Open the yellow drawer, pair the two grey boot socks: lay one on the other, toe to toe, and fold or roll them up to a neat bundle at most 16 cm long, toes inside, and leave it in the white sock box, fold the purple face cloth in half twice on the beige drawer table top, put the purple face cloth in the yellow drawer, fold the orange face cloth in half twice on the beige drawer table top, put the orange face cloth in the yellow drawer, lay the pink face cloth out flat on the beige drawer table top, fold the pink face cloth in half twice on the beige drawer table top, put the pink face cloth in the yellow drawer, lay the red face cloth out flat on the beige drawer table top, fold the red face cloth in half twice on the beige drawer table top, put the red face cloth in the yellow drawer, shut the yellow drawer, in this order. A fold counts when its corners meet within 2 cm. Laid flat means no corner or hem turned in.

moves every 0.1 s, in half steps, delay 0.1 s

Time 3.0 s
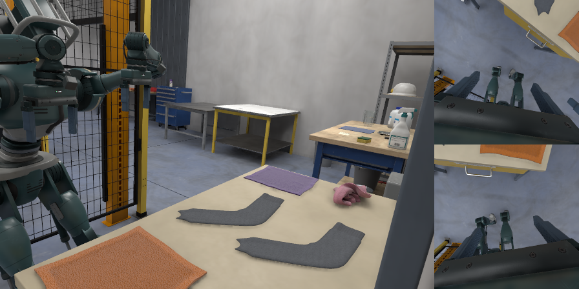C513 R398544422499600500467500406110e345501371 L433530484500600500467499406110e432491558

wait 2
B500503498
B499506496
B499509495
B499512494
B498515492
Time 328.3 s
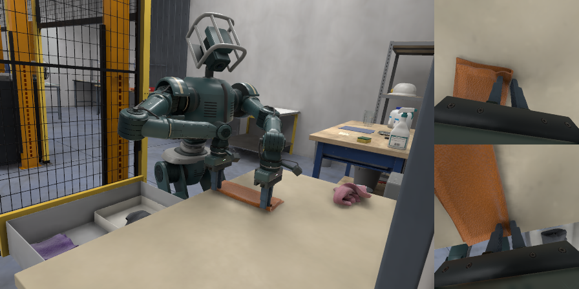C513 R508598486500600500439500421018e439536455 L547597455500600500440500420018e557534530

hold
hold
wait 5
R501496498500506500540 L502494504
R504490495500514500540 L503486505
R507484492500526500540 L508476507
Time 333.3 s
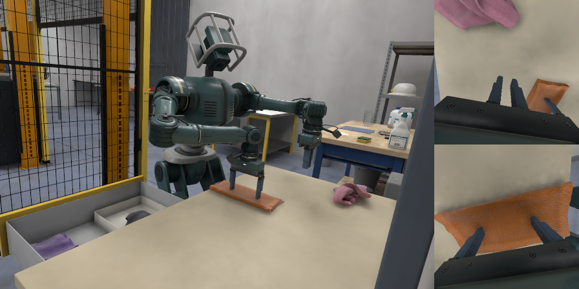C513 R534599480500600500421500561099e463541455 L591573494500600500439500421018e608525568

hold
R500500500
R500502500
R500504500
R500504500
R500504500
R500504500
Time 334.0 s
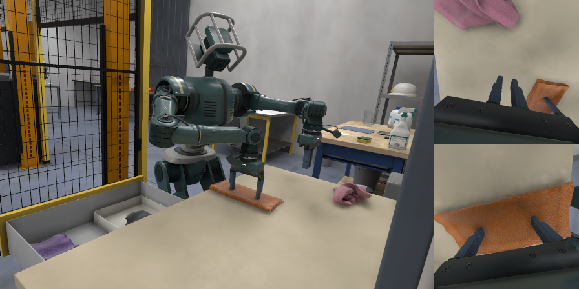C513 R534599480500600500421500561099e463541455 L591573494500600500439500421018e608525568

hold
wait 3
R500504497500504500500
R498504493500512500500
R495502488500522500500
R492502479500532500500
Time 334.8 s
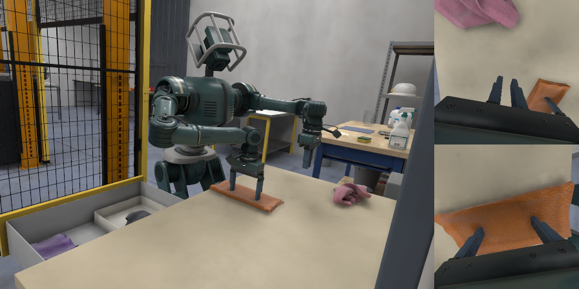C513 R533599480500600500424500565099e463541455 L591573494500600500439500421018e608525568

R491504476500538500500
R490504475500540500500
R489504477498540499500
R489504477498540499500
R490504475500540500500
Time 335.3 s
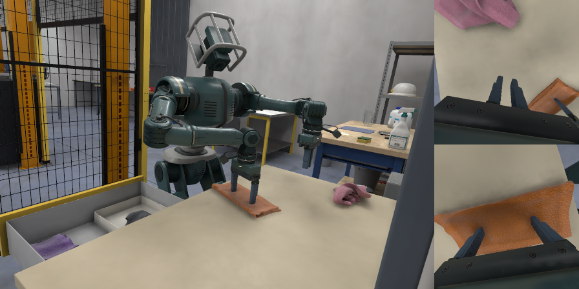C513 R531599474500600500451500587099e459541455 L591573494500600500439500421018e608525568

R490504475500540500500
R489504477500540500500
R487504478500540500500
R486504477500540500500
R486504477499540502500
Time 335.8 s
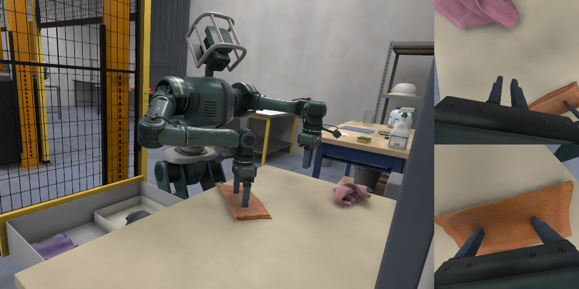C513 R528599468501600500485500599099e454542455 L591573494500600500439500421018e608525568

R486504477499540502500
R486504477500540500500
R486504477500540500500
R486504480500540500500
R486504480500540500500
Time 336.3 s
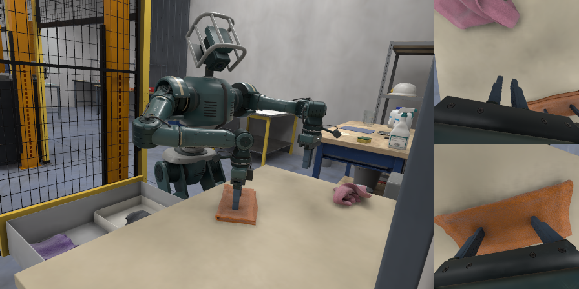C513 R525599463501600500521500598099e450542455 L591573494500600500439500421018e608525568

R486504477500540500500
R486504477499540502500
R484504478500540503500
R483504480502540501500
R483504480500540500500
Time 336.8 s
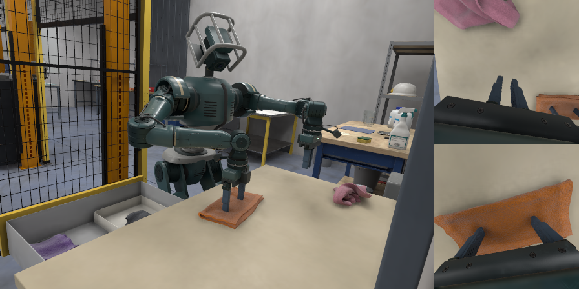C513 R521599457500600500554500584099e447542455 L591573494500600500439500421018e608525568

R483504480500540500500
R483504480500540500500
R483504480500540500500
R483504480500540500500
R483504480502540501500
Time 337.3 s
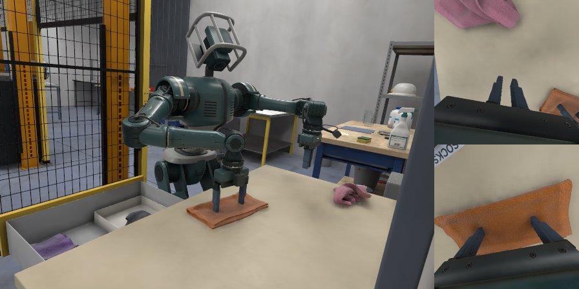C513 R518599452501600500580500559099e443543456 L591573494500600500439500421018e608525568

R483504480502540501500
R485506481500540500500
R485504481500540500500
R482504481502540501500
R482506481502540501500
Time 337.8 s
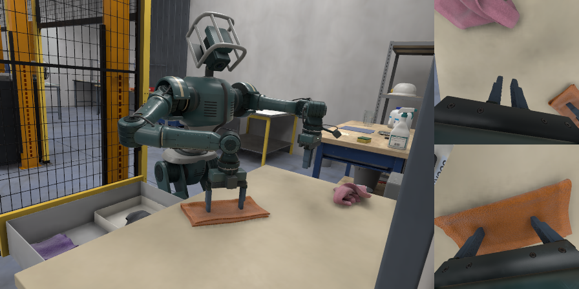C513 R514599448500600500596500527099e439543456 L591573494500600500439500421018e608525568

R482504484500540500500
R482504484499540502500
R483506483500540500500
R483506483500540500500
R482504484502540501500
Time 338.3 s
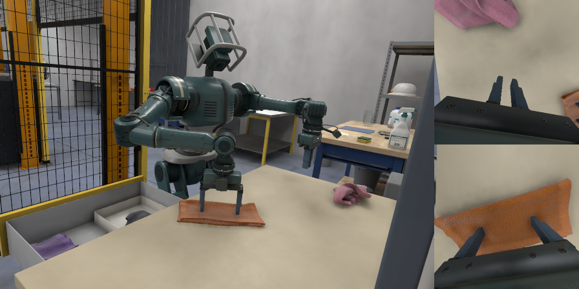C513 R510599443500600500600500491099e436543457 L591573494500600500439500421018e608525568

R482504484502540501500
R481506486500540500500
R478504489500540500500
R475504492500540500500
R473504495500540500500
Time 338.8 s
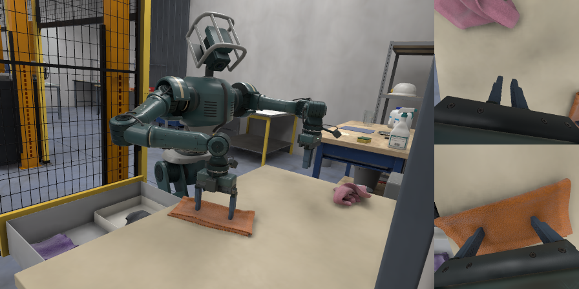C513 R505599440500600500590500456099e433542458 L591573494500600500439500421018e608525568

R469504502500532500500
R464506514502520501500
R464504519
R470504519
R480506514500502500500
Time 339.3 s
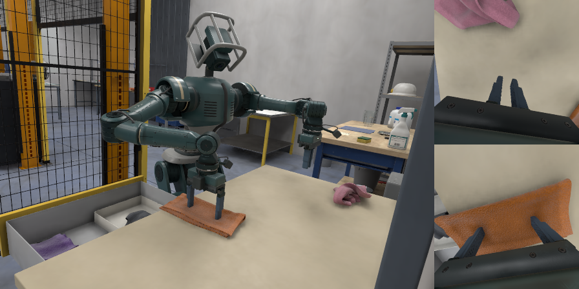C513 R497599442500600500580500439099e425541460 L591573494500600500439500421018e608525568

hold
R496504502
hold
hold
R496504502500502500500
R493504505502508501500
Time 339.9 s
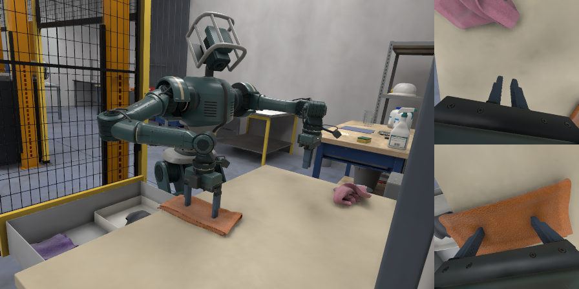C513 R495599443500600500579500438099e422540461 L591573494500600500439500421018e608525568

R493504505502508501500
R496504502500504500500
hold
hold
R499480502
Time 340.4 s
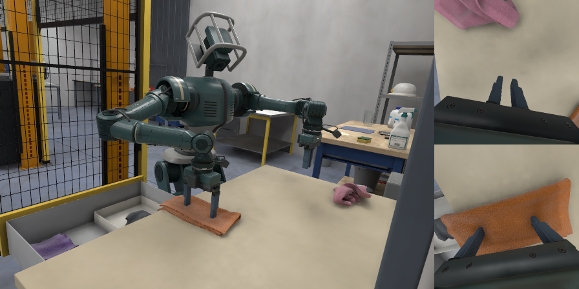C513 R495599444500600500576500436099e422540461 L591573494500600500439500421018e608525568

R497464503
R500470503500498500500
hold
hold
hold
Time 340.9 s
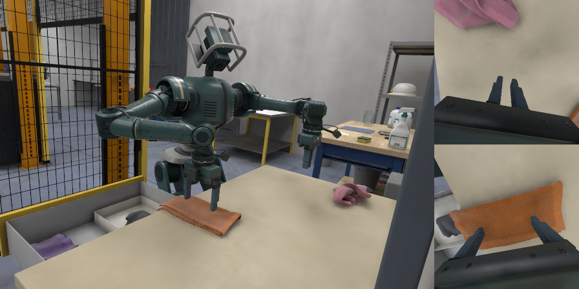C513 R495594444500600500577500436099e421539461 L591573494500600500439500421018e608525568

hold
Re500524506
Re502540510
Re506544511
Re506540511
Re511542512 L500500500
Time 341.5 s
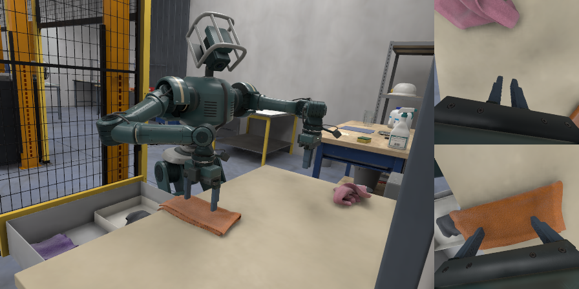C513 R495594444500600500577500436099e422545462 L591573494500600500439500421018e608524568

Re512546513
Re515548516
Re520550517
R500500500e521550519
Re524552521
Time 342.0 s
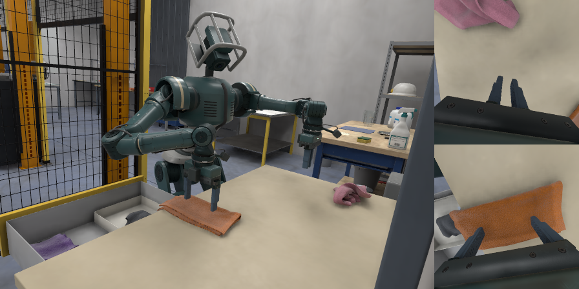C513 R495594444500600500577500436099e425557466 L591573494500600500439500421018e608524568

Re528550522
R497500500499500502460e520538520
R492498503495500496460e490514515
R485494508491500489460e455490511
R477490514485500481500e424474516
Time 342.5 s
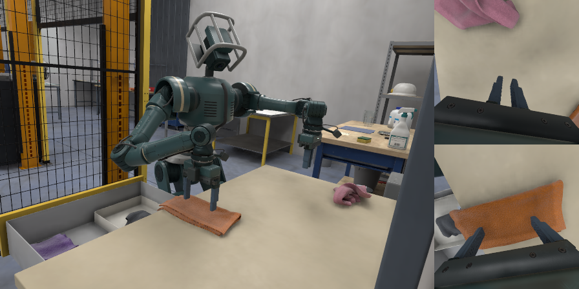C513 R494594444501600499577499436099e429568472 L591573494500600500439500421018e608524568

R472486520483498477500e407470530
R466484523481496476461
R468484525480496474500
R470482525480496474500e422494570
R469484523480498474500e445530590
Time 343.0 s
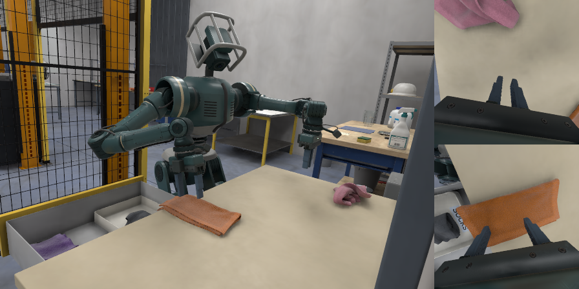C513 R486590450522596483575472440067e406560481 L591573494500600500439500421018e608524568

R467490522480498474500e457548609
R466496521480500474500e465546621
R467504519481500476500e476542633
R467510519480500477500e485534641
R469512518479500476500e492522645
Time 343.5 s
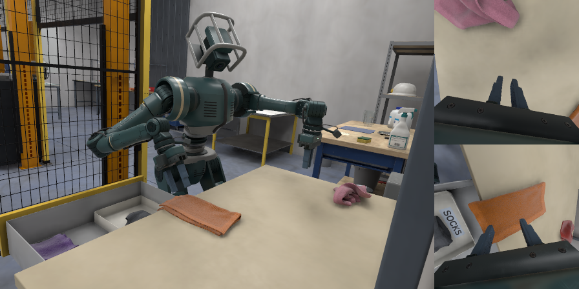C513 R477588456546582465565442450055e394572518 L591573494500600500439500421018e608524568

R469514520480500474500
R469512520480500474500
R470510522480500474500
R472512520480500474500e526486616
R471518517480502474500e543496602
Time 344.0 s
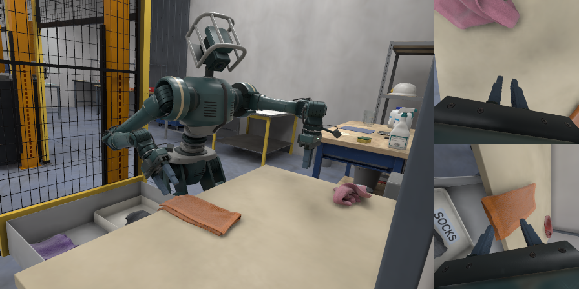C513 R469591462564560452548420463055e396570554 L591573494500600500439500421018e608525568

R479530508480502474500e556512581
R487540502481500476500e565526557
R494536500485498481500
R496526502488500487500
R499514502492500493500
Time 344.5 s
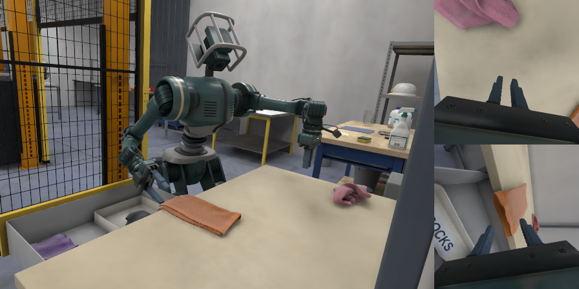C513 R465598463573539444530408476055e408574567 L591573494500600500439500421018e608524568

hold
hold
hold
R501500498
R504502495
R507504492
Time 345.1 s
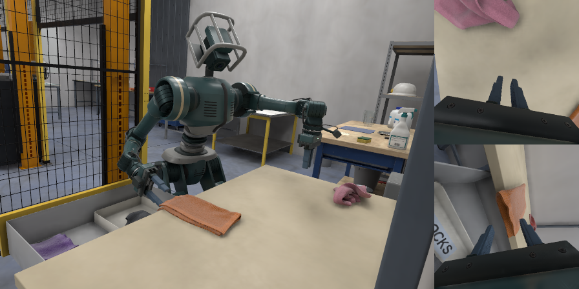C513 R465600463574535443527406479055e411576568 L591573494500600500439500421018e608524568

R508506494
R508506494
R507506492
R507506492
R508504494
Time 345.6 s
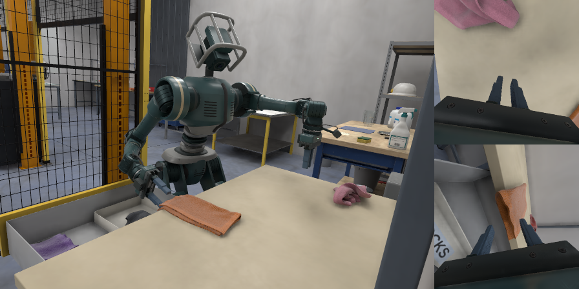C513 R467601461574535443527406479055e411577566 L591573494500600500439500421018e608524568

R509504492
R508504491
R507504492
R508502494
R508502494
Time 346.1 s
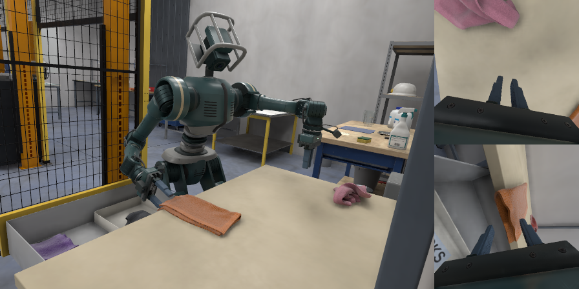C513 R469603459574535443528406479055e411579564 L591573494500600500439500421018e608524568

R509502492
R509502492
R508502494
R508502494
R508502494
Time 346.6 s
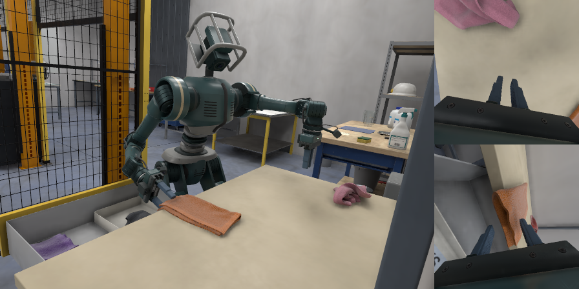C513 R471603458574535443527406479055e412580562 L591573494500600500439500421018e608524568

R508498494
R507494495
R505490497
R503488500
R499488502
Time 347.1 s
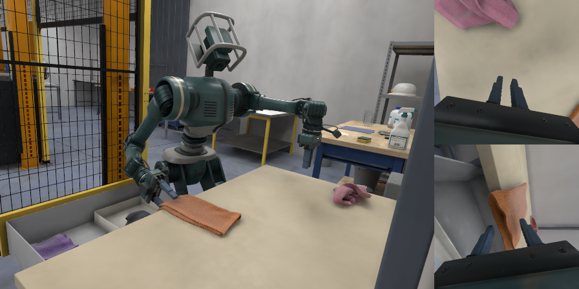C513 R473602456574535443528406479055e412581560 L591573494500600500439500421018e608524568

R499488502
R499488502
R499490502
R496490502
R496488502
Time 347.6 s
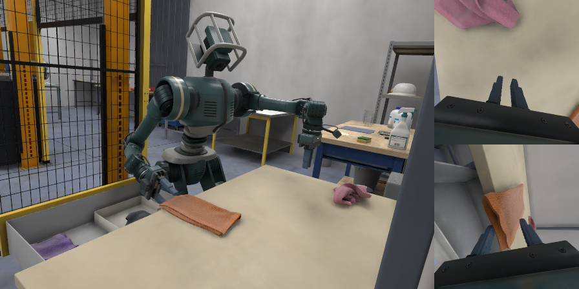C513 R473599457574535443528406479055e411581560 L591573494500600500439500421018e608524568

R497488503
R499490502
R499494502
hold
hold
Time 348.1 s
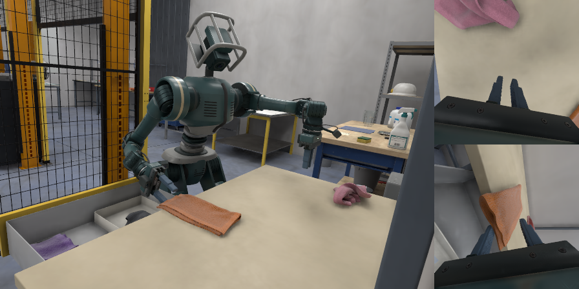C513 R472596457574535443528406479055e410580560 L591573494500600500439500421018e608524568

R501502498500500497467
R501504498
R503506497
R503508497
R503510497
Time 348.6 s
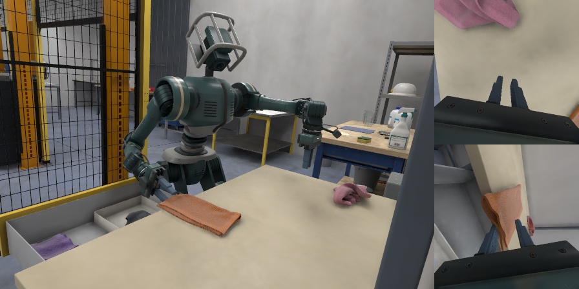C513 R472597457575534443526406479032e411580560 L591573494500600500439500421018e608524568

R503510497
R503508497
R501506498
hold
hold
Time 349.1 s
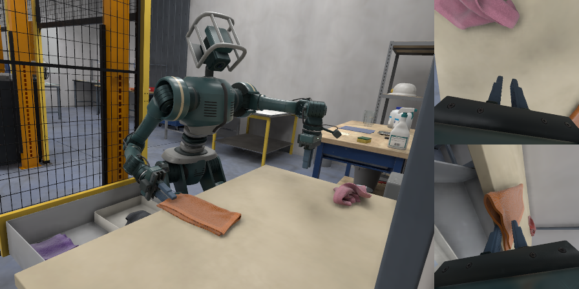C513 R473600456575534443526406479022e411581560 L591573494500600500439500421018e608524568

hold
R500500500500500500478
hold
hold
hold
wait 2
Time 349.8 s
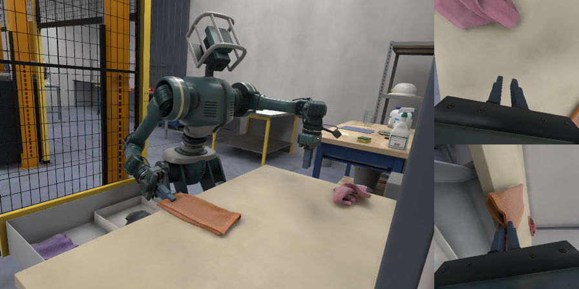C513 R473599456575534443526406479005e411581560 L591573494500600500439500421018e608524568

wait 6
R504490498
R508480494
R515470489500498503500
R520462486502498504500
R523460483505498507500
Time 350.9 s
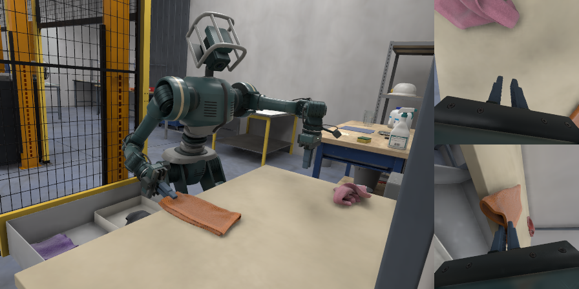C513 R475596455575535443527406479005e411582557 L591573494500600500439500421018e608524568

R524464481509498511500
R526468483511500515500
R526474483513500519500
R523478483516500522500
R523482483518500522500
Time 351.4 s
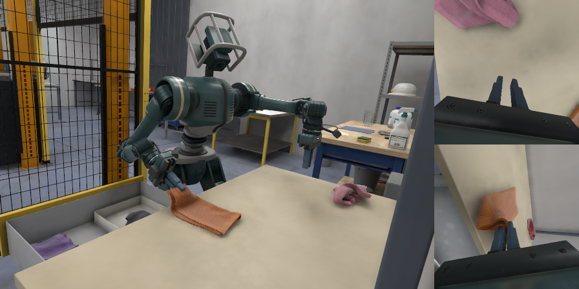C513 R481587450571547447538412472005e409586542 L591573494500600500439500421018e608524568

R523482483519500524500
R522482484519498524500
R519488485519498524500
R518494486519500524500
R519494487519500524500
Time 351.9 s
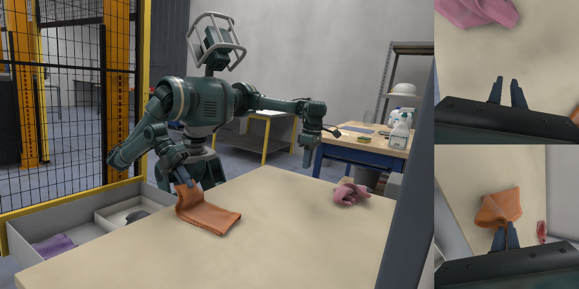C513 R487582446558569457556428459005e410585513 L591573494500600500439500421018e608524568

R519494487519500524500
R516494488519498524500
R516494488517498523500e524458415
R518494489517498523500e520450419
R518496489519500524500e522444424
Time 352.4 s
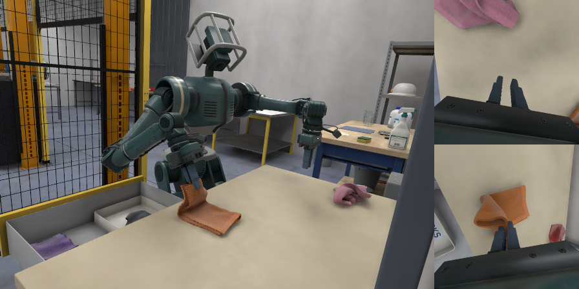C513 R492581442539588472571452448005e416573484 L591573494500600500439500421018e608525568

R516500488519500524500e527446433
R515502489519500524500e533452441
R515504489519498524500e539460449
R515502489517498523500e545466455
R515502489517500523500e549470460
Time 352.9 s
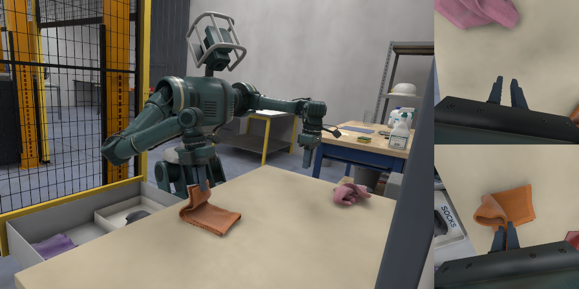C513 R496581439519597486579476443005e423562470 L591573494500600500439500421018e608524568

R516502490519500524500e553472464
R518504489519500524500e556474470
R518506489517500523500e551466470
R518510489517498523500e545456470
R518512486517498523500e546450472
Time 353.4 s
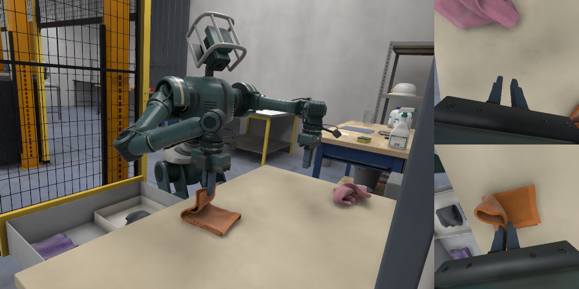C513 R500582436497600503581504442005e437554461 L591573494500600500439500421018e608524568

R518512486517500523500e551450476
R519512487516500525500e555452480
R519516487517498526500e564456485
R520520486519498524500e572462491
R522524484517500523500e582468498
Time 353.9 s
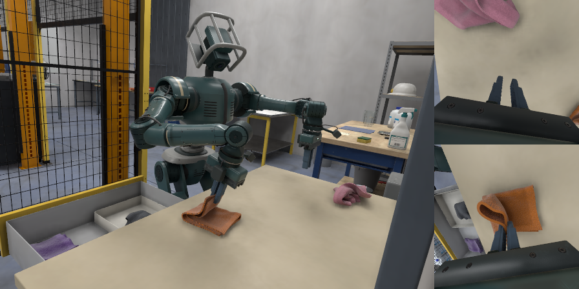C513 R506586432472594520577534446005e456540454 L591573494500600500439500421018e608525568

R523530483514500523500e594476505
R523532483513500522500e600486516
R520532483513498519500e608498529
R516528485511498515500e609502540
R512522489506500511500
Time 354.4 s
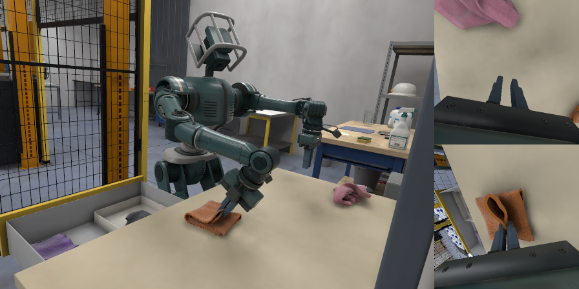C513 R511593428456584532569554452005e478536458 L591573494500600500439500421018e608524568

R507512495
hold
hold
hold
R500500500502500501500
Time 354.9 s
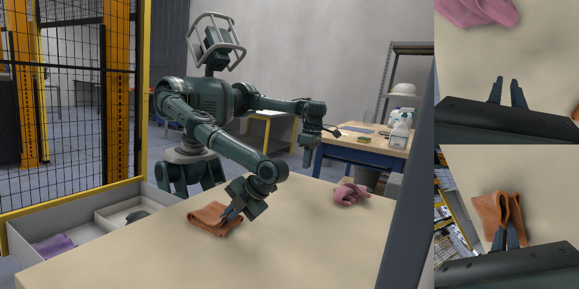C513 R513596427452581534567558453005e491537464 L591573494500600500439500421018e608525568

R500500500
hold
R497500497
R495498496
hold
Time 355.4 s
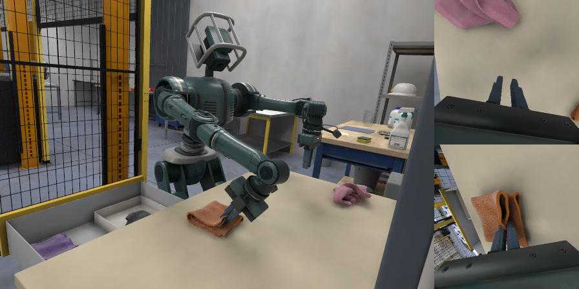C513 R513596427452581534566559454005e493537466 L591573494500600500439500421018e608525568

hold
hold
R500500500500500500512
hold
Re515500510
R500498500
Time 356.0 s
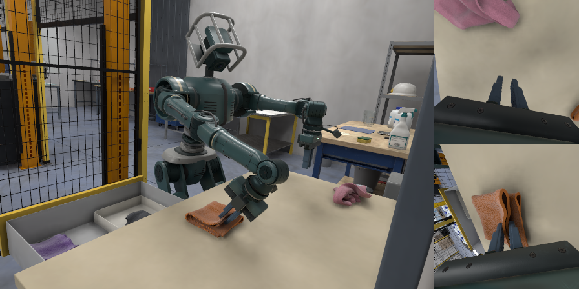C513 R512596426452581534566559454016e493537466 L591573494500600500439500421018e608525568

hold
Re509500505
hold
R501498498e497500497
R501496498e487500491
